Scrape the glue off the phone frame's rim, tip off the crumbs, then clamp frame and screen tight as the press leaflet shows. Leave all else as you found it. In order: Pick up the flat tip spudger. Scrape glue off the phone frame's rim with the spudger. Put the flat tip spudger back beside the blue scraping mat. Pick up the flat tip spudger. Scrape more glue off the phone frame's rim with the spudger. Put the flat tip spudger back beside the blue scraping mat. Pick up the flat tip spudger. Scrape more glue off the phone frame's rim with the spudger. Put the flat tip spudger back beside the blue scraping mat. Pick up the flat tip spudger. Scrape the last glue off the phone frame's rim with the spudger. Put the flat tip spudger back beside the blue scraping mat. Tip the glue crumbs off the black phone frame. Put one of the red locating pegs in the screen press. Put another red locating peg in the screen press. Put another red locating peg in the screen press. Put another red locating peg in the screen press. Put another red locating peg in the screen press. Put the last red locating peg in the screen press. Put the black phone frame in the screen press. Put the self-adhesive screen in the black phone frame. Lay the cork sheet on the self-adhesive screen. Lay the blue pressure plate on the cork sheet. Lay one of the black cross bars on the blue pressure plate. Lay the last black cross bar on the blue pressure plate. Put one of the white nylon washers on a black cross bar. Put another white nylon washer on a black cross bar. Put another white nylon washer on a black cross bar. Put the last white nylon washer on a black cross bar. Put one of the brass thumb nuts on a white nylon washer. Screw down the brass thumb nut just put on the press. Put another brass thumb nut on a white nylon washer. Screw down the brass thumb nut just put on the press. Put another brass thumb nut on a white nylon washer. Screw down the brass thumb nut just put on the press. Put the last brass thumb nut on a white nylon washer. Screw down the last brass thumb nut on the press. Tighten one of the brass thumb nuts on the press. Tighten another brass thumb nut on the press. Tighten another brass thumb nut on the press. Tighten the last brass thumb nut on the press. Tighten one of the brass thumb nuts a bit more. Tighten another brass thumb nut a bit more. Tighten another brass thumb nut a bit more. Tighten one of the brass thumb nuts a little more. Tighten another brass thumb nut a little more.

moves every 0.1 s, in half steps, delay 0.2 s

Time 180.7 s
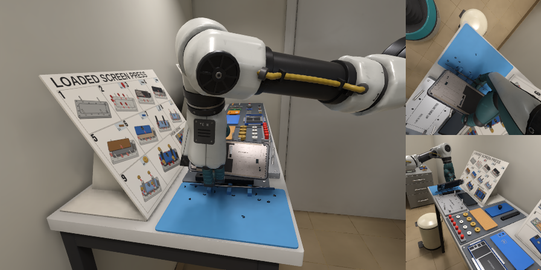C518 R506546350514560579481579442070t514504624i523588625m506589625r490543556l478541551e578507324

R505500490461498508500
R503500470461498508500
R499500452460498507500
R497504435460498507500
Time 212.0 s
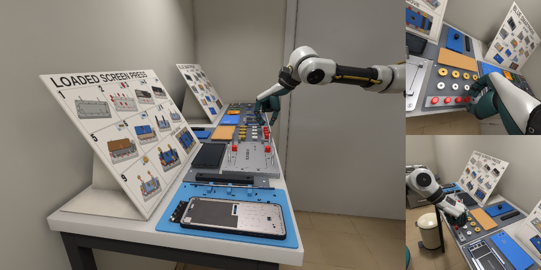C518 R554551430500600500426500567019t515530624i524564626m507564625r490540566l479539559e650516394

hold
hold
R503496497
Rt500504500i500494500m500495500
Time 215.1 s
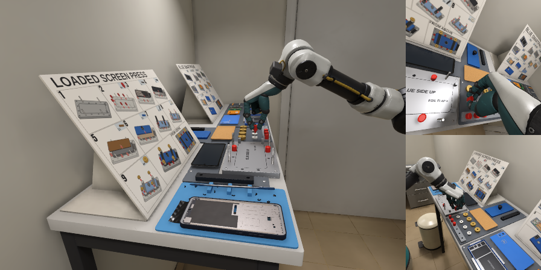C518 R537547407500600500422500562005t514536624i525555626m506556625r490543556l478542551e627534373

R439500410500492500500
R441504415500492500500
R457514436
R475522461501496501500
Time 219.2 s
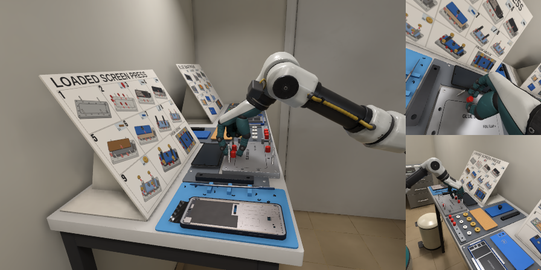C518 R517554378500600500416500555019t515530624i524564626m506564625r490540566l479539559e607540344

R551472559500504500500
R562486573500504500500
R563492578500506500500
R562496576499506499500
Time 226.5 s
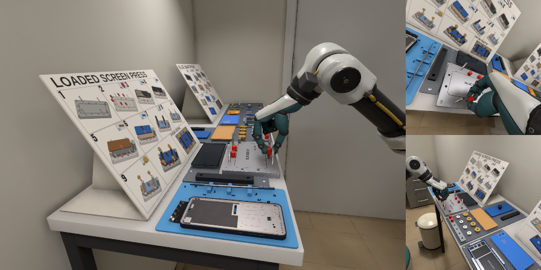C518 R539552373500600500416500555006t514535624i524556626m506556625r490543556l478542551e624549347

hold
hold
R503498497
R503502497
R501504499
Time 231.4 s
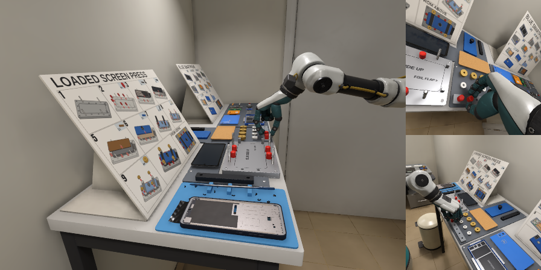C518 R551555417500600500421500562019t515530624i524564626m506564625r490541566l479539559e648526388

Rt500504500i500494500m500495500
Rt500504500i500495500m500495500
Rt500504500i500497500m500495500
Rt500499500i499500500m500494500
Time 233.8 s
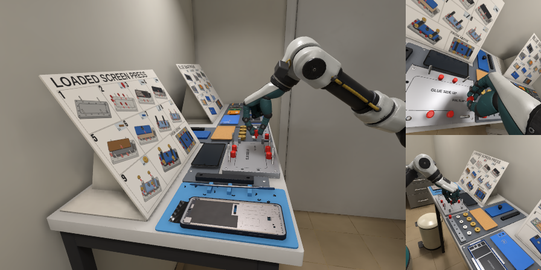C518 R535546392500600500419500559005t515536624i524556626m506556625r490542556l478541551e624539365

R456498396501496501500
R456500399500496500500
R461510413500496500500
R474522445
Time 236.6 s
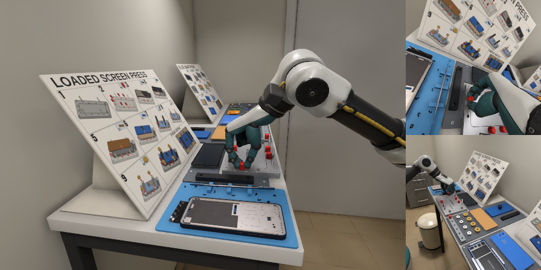C518 R520555360500600501417499556005t515536624i524556626m506556625r490543556l478541551e609544329

Rt500496500i500505500m500504500
Rt500495500i500508500m500507500r500499502l500499502
Rt501495500i500507499m500507500r500496504l500499504
Rt501498500i500503499m500504500r500499505l500499503
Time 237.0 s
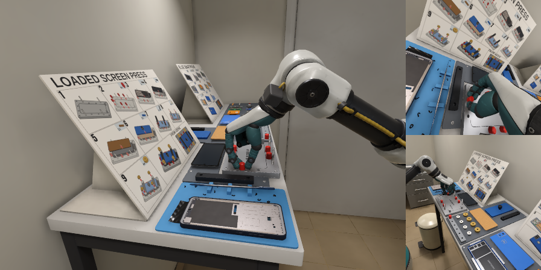C518 R520555360500600501417499556010t514533624i524558626m506558625r490543556l478541551e609544329

Rm500501500r500499503l501499505
Rt500501500r500501504
Rl501499504
Rr500500503l500500502
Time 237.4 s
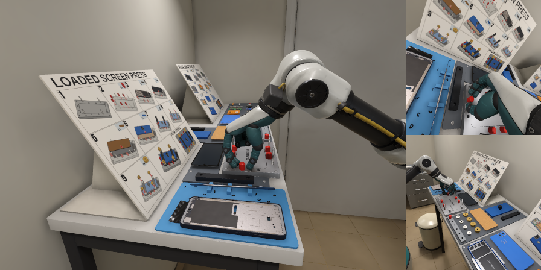C518 R520555360499600501417499555020t515529624i524564625m506564625r490541561l478540555e609544329

Rr500500502
Rl500500501
R503490497r500499501
R506466497r500499501
R510442502r500499501
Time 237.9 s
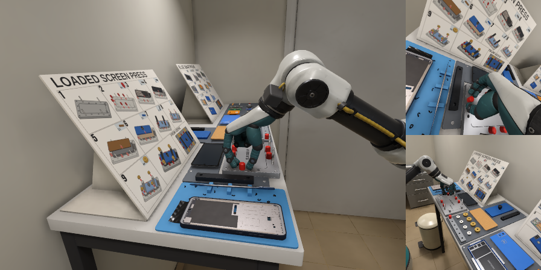C518 R520555360499600501417499555019t515530624i524564625m506564625r490541565l478539559e609544329

R529450528
R544474560500502500500
R547490584
R540494594
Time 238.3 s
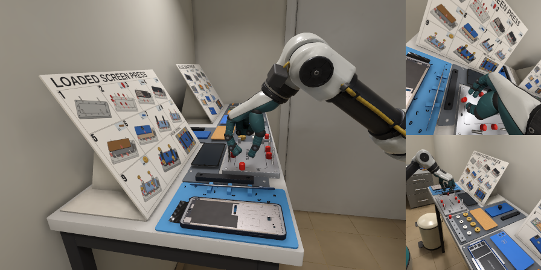C518 R522547362499600501417499556019t515530624i524564625m506564625r490540566l478539560e607542331

R536496598
R536496595500502500500
R544496592
R551498589500502500500
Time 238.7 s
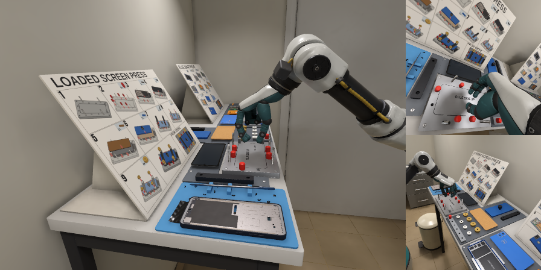C518 R531546381499600501417499556019t515530624i524564625m506564625r490540566l478539560e616542352

R562500582
R563500572500502500500
R552504553
R534508534
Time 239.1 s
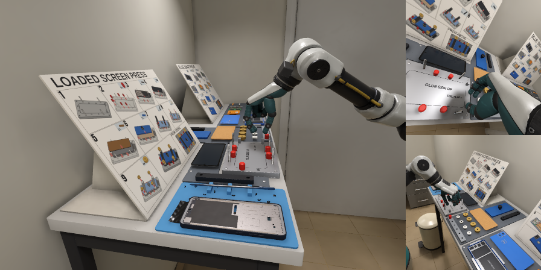C518 R541547400500600500418500557019t515530624i524564625m506564625r490540566l478539560e632536374

R519506518
R510502507
R504498502
hold
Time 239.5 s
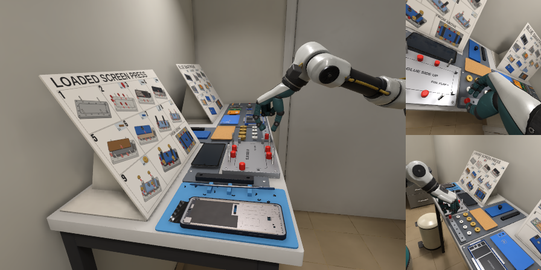C518 R549549409500600500418500558019t515530624i524564625m506564625r490540566l478539560e646527387

hold
hold
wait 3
R499512499
R499528499
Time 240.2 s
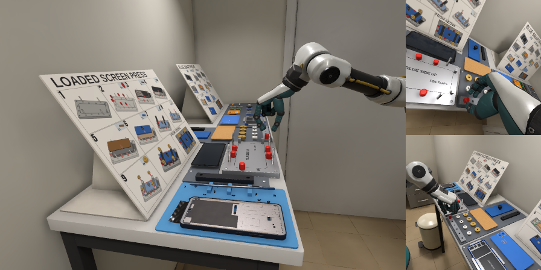C518 R549549410500600500418500558019t515530624i524564625m506564625r490540566l478539560e646526388

R500528500
R501516499
hold
hold
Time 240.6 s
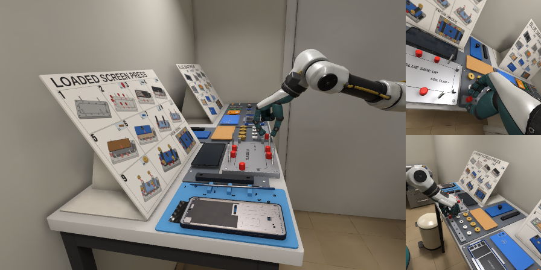C518 R549554410500600500418500558019t515530624i524564625m506564625r490540566l478539560e646529386

R501496499
Rt500504500i500496500m500495500
R501498499
Rt500504500i500496500m500495500
Rt500504500i500496500m500495500
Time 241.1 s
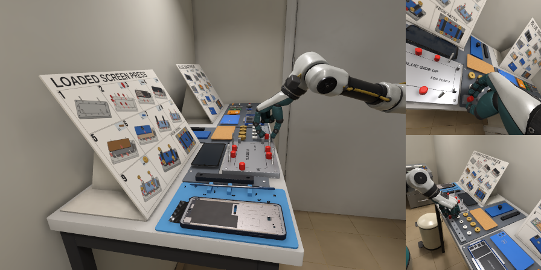C518 R549555410500600500418500558017t515531624i524563625m506563625r490540566l478539560e646530385

Rt500504500i500496500m500495500
Rt500499500i500495500m500499500
Rt500503499i500499500m500498499
Rt501509497i499497499m500496498r500500499l501500498
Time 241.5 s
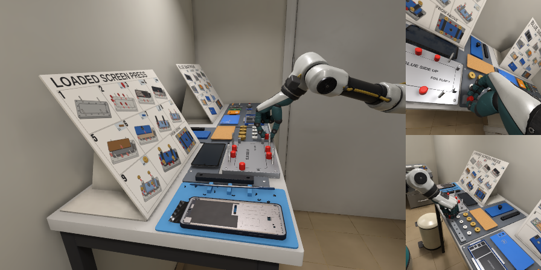C518 R549555410500600500418500558008t515534625i524558625m506557626r490540566l478539560e646530385

Rt501513496i499496498m499494497r500500497l501500497
hold
Ri499495498r500500497l501500497
Rr500500497
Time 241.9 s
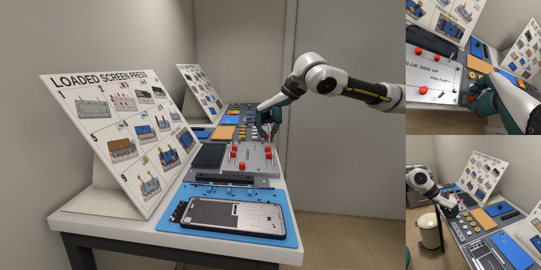C518 R549555410500600500418500558006t516536624i524558626m506556625r490540565l479539558e646530385

Ri498494498l500500498
Rr500500497l500500498
hold
Rt500510497r500501497l500501498
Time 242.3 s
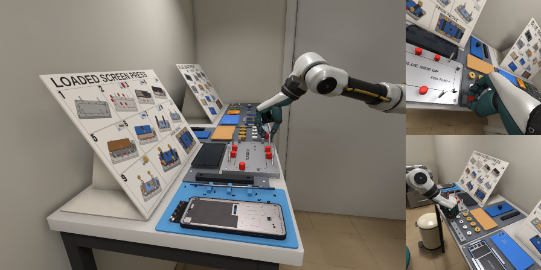C518 R549555410500600500418500558005t516537624i524558625m506556625r490540561l479539555e646530385

hold
R500492497
R497468494m500496499r499501499l500501498
R491446484
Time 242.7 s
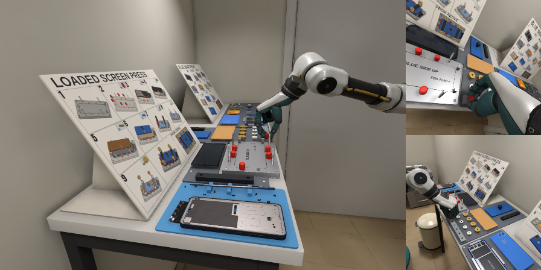C518 R549555410500600500418500558005t515537624i524558625m506556625r490541558l479540553e646530385

R471452459
R450474434t500509497r500501499l500501499
R440488417499498499500t500510497i499493498m500495498
R442492410t500509497r500502499
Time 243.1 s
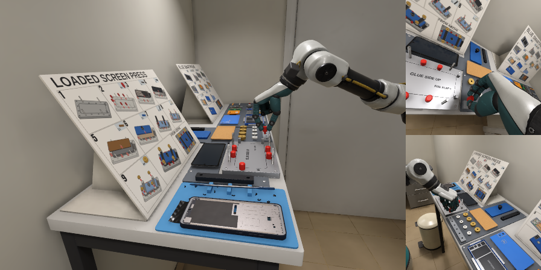C518 R545547405499600500418499558005t515537624i524558625m505556625r490541557l478541551e640531383

R456494405500498500500
R469496401501498501500
R477496399501498501500
R480496399m501496498
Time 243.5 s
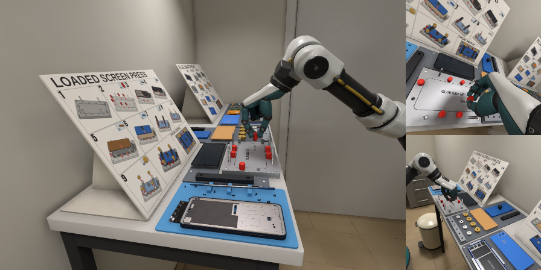C518 R534546386500600500418500557005t515536624i524557626m505555625r490543556l478542550e621541361

R483498399500498500500
R487504406
R494516432500498500500
R500524462
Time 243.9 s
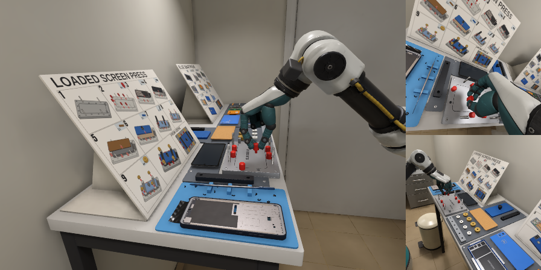C518 R529547365500600500417500556005t515536624i524557625m507556625r490543556l478542550e613545338

R502522485
R502510493
hold
R501498499
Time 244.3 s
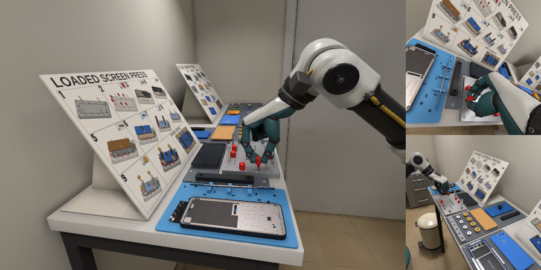C518 R529551358500600500417500555005t515536624i524557625m507556625r490543556l478542550e613547328

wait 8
R501498499
R501502499
R501506499
R501506499
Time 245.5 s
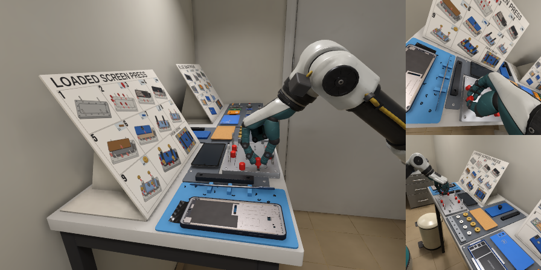C518 R529552358500600500417500555005t515536624i524557625m507556625r490543556l478542550e613547328

R501504499
hold
R503498497
R503500497
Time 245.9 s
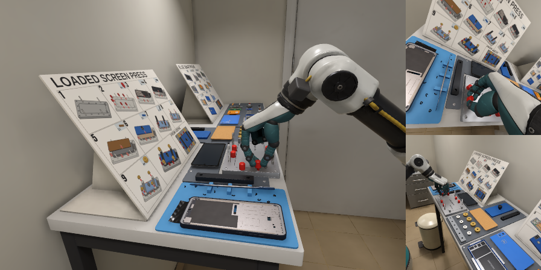C518 R528553358500600500417500555005t515536624i524557625m507556625r490543556l478542550e614548328

R501502499
R501502499
R501502499
Rt500505499i499497499m500498499
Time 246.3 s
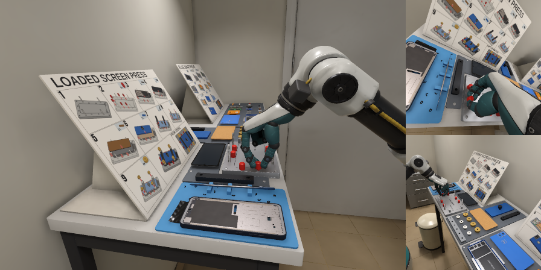C518 R529554358500600500417500555005t515536624i524557625m507556625r490543556l478542550e615548328

Rt500501500i500499500m500499500
Rt500498500i500502500m500502500
Rt500496500i500504500m500505500
Rt500495500i500506500m500508500r500499502l500499501
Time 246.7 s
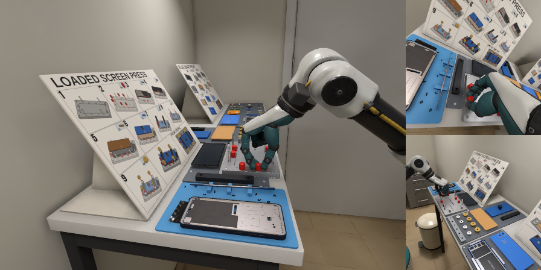C518 R529555358500600500417500555007t515535624i524557626m507556625r490543556l478542550e615548328

Rt500495500m500507500r500496504l501498505
Rt500498500i500503500m500504500r500499505l500499504
Rm500501500r500499503l501499506
Rr500500502
